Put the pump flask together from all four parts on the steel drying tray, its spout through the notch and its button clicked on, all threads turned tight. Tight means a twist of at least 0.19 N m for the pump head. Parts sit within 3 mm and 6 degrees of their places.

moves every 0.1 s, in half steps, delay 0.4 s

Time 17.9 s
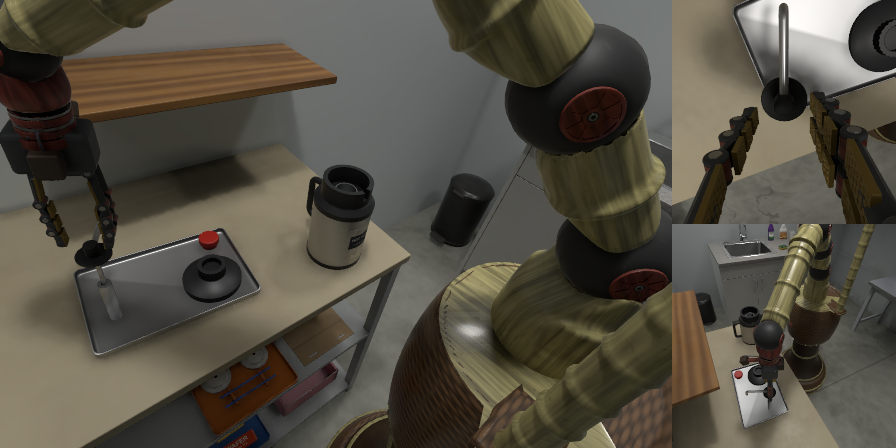C541 R421615355500600498596501528051e516499341

hold
hold
hold
hold
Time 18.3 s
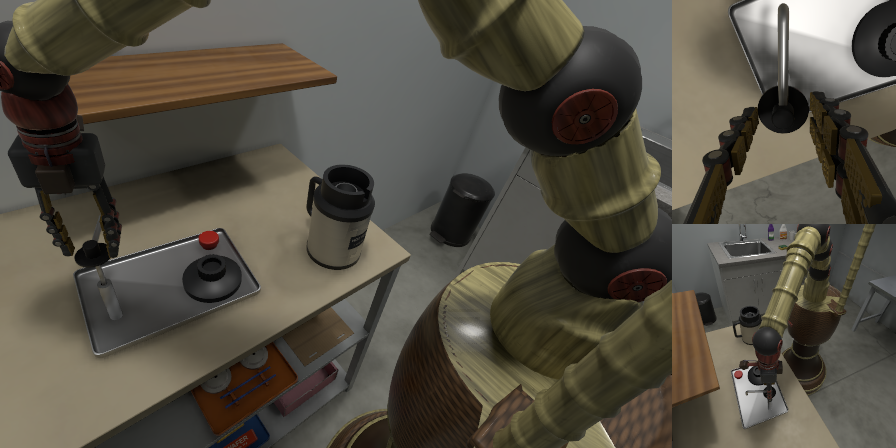C541 R422622355500600498596500528051e514502341

R503496500500500500462
hold
hold
R504496499
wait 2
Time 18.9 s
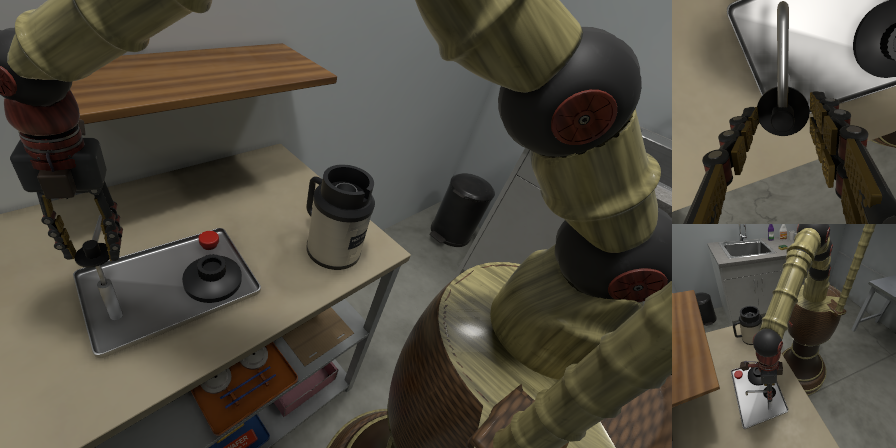C541 R422623355500600498596500528051e513502341

hold
hold
hold
hold
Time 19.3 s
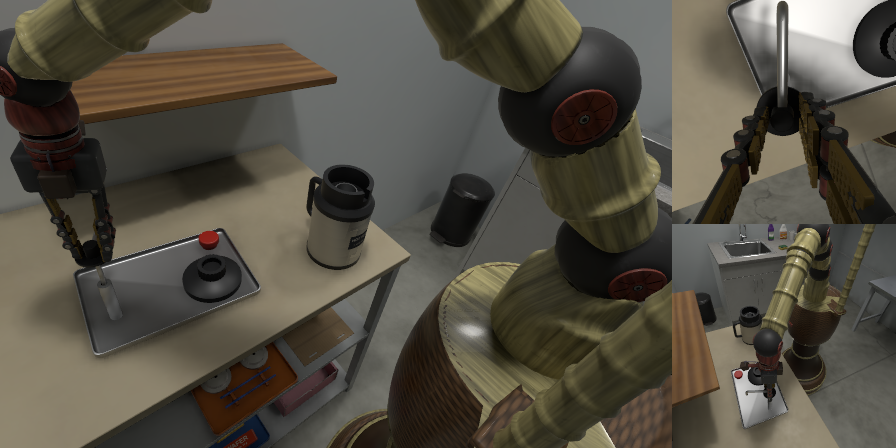C541 R422623355500600498596500528026e513502341

R503490500500500500490
R503464500
R503432500
R503406500
R504402499
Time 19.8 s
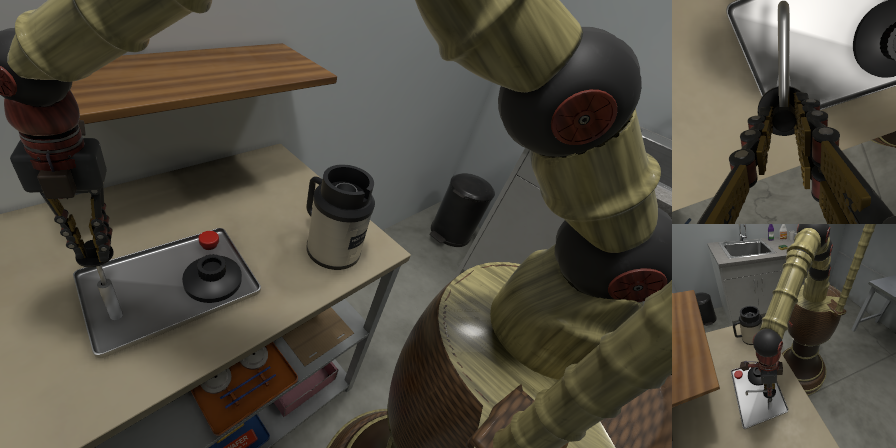C541 R422623355500600498596500528020e513502341

R503400500
R507406502500502500500
R526414512500516500500
R549424525500534500500
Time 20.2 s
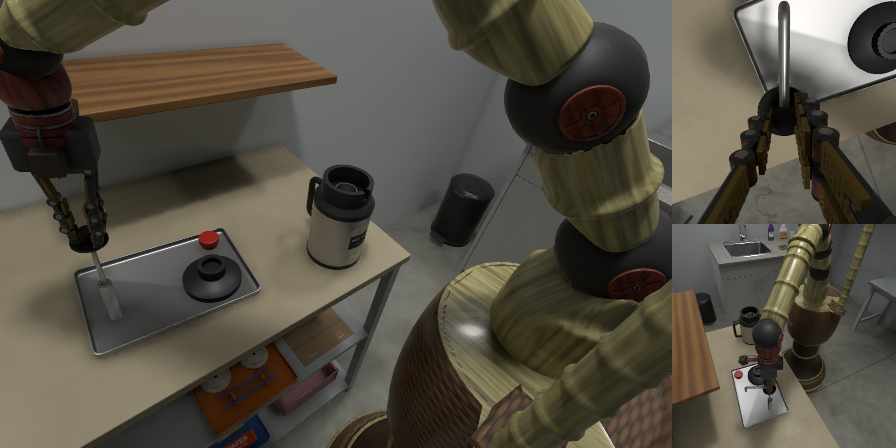C541 R422613355500600498596500528020e517498341

R570444535502550499500
R581458542500558497500
R584470545500562497500
R582472546500564497500
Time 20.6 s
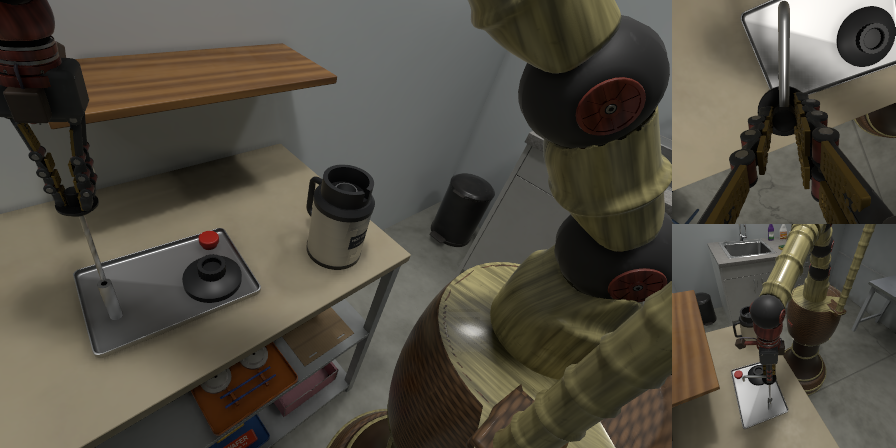C541 R423594356500600498597501525020e523491340

R584472545500564497500
R584470545500562497500
R584468545502562499500
R584470545502562499500
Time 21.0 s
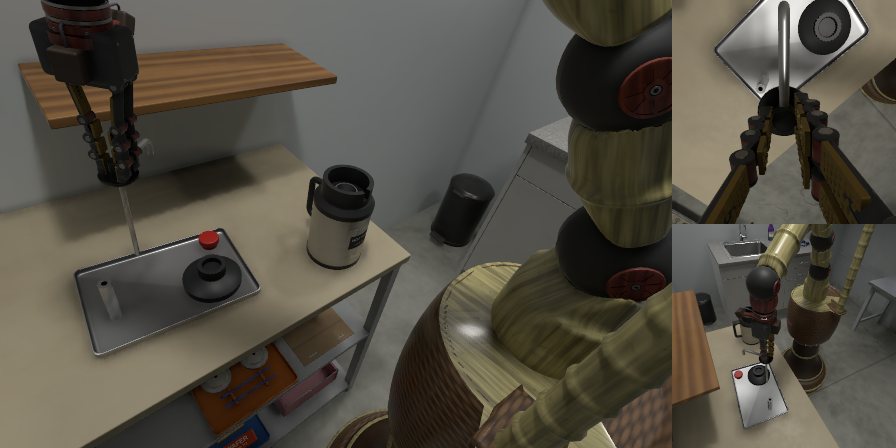C541 R438585364499600499599501487020e535481342

R584470545502562499500
R585470544499562498500
R584470545499562498500
R584470545500562497500
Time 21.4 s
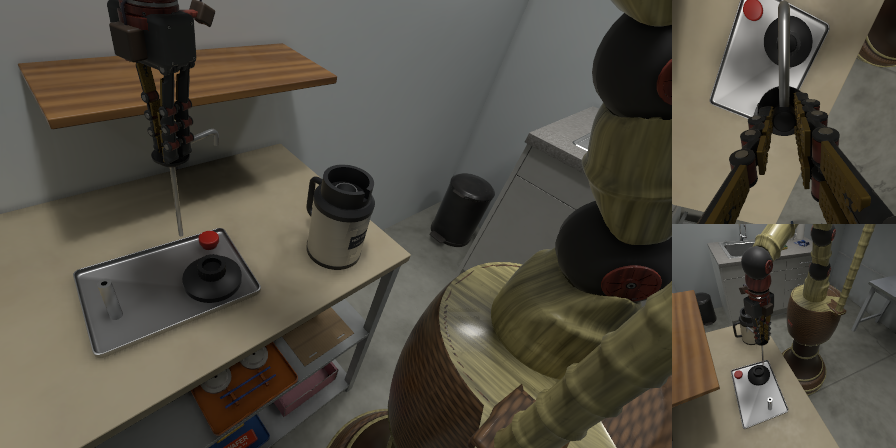C541 R454580373499600499584500446020e549473343

R584472545500562497500
R584472545502562499500
R585474544502562499500
R585476544502562499500
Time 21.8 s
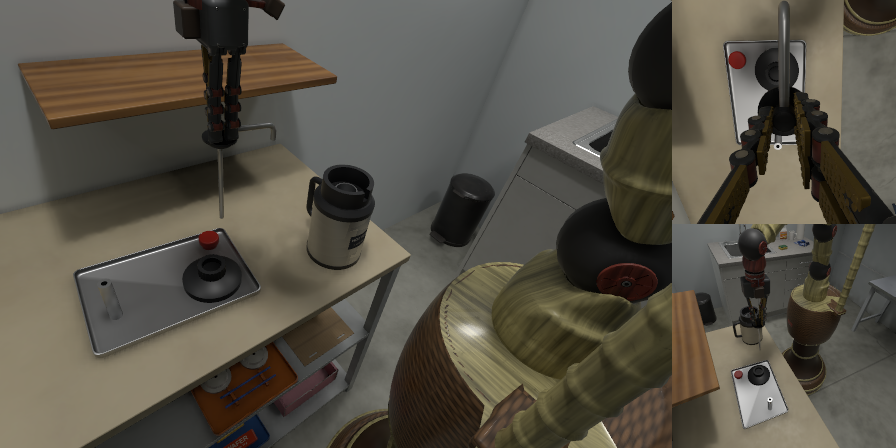C541 R470575381499600499553500416020e562467343

R584478545500562497500
R585480547499562498500
R585480547499562498500
R587482545502562499500
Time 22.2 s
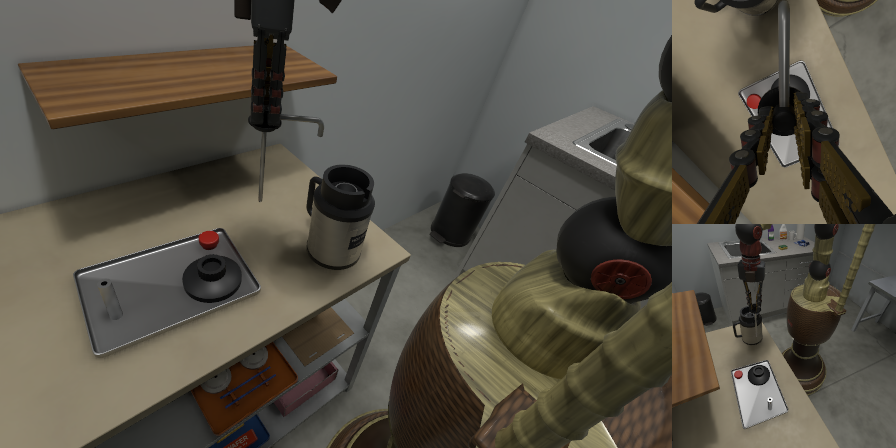C541 R487570390499600500513500401020e573463342

R587482545502562499500
R582486544502560499500
R570488538502550499500
R554492528500538497500
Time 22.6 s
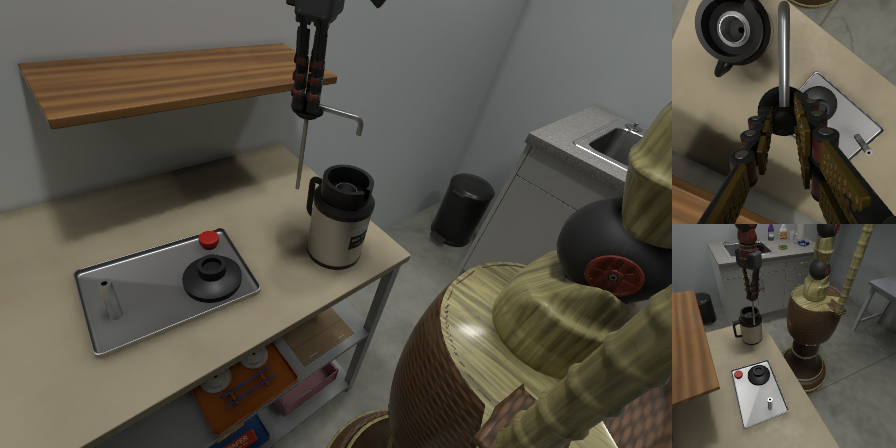C541 R503567399499600499470499405020e583461340

R531492516500522497500
hold
hold
hold
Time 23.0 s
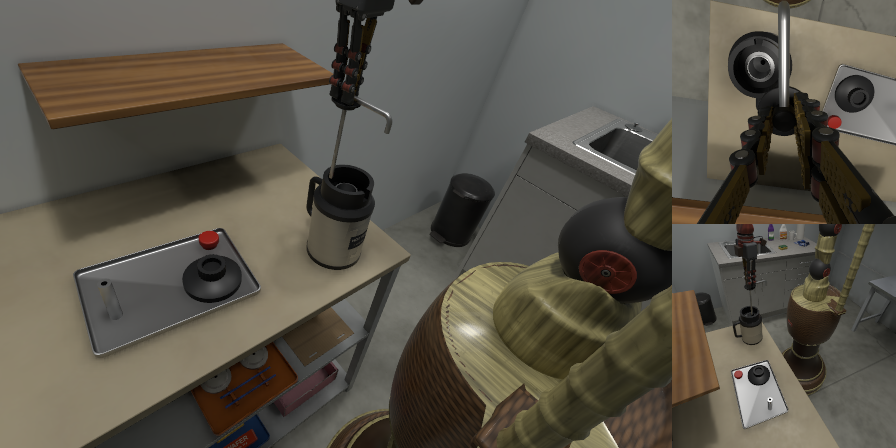C541 R519564408499600500434499425020e590460337

hold
R512526508501498502500
R520554518501496502500
R525576521500494500500
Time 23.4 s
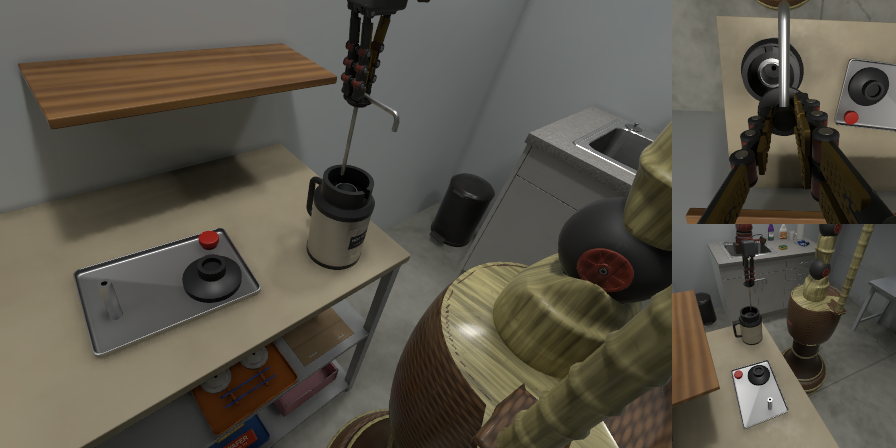C541 R523564410500600500427500431020e591460337

R523576522500494500500
R517574514
R511566507
R506560501
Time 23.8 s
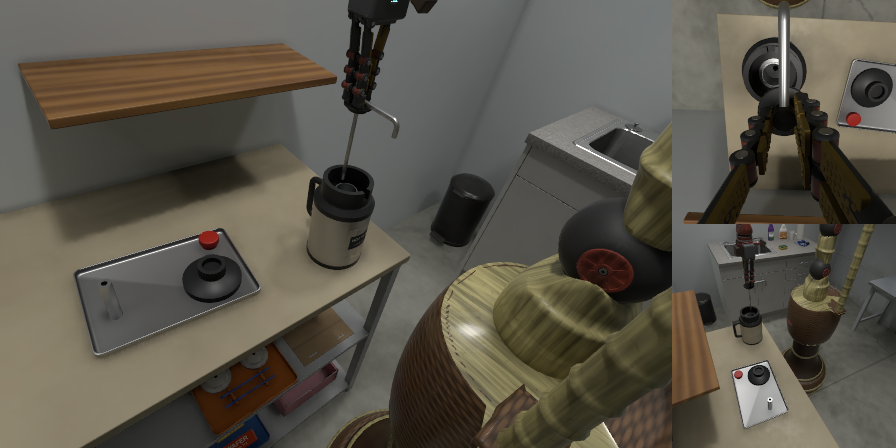C541 R524569411500600501428500430020e590460338

R504558499
R504558499
R503558500
R503560500e471512534
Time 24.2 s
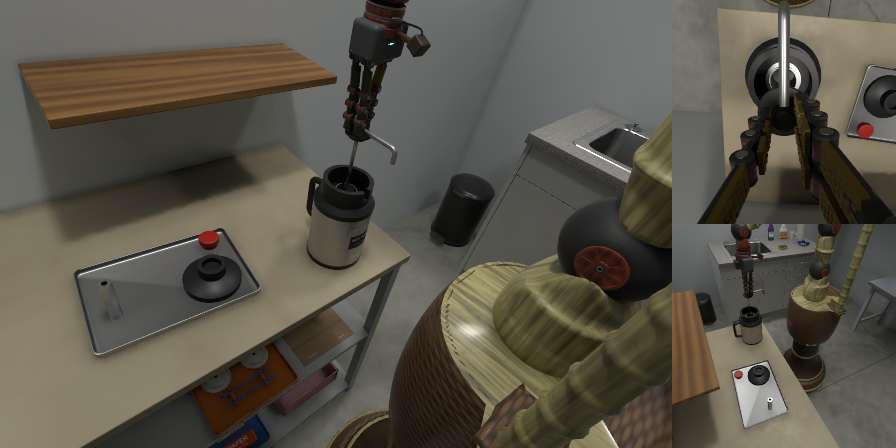C541 R527584414500600500430500428020e586462344

R503560500e470512535
R504558499e471516534
R504558499e473520533
R504548499e476518530
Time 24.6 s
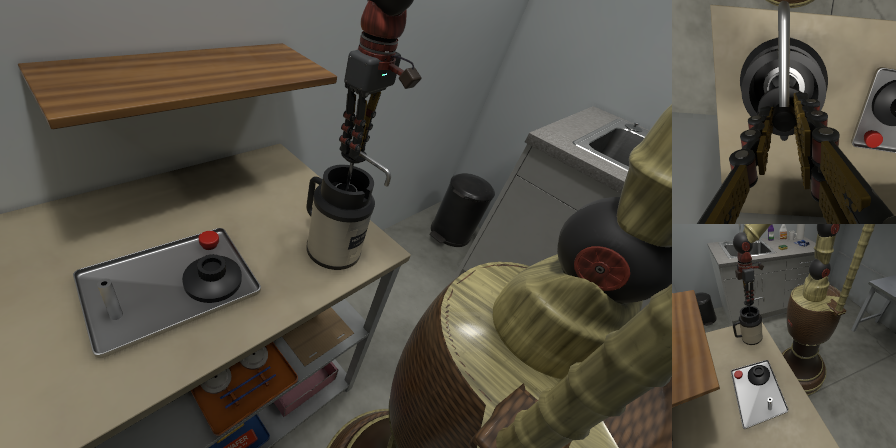C541 R528597414500600500430500428020e581465349

R503538500e478516526
R503528500e482514522
R503522497e484512518
R502510499e490508513
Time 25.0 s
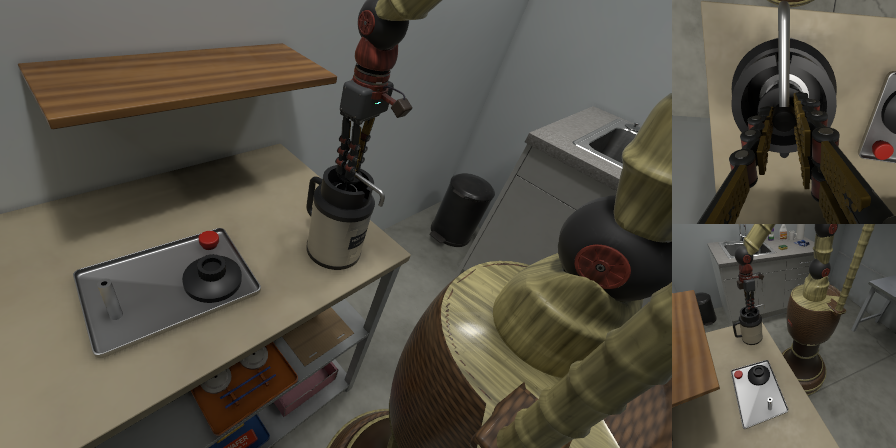C541 R528610414500600500430500428020e576468356

R503502500e494504508
Re495504507
hold
hold
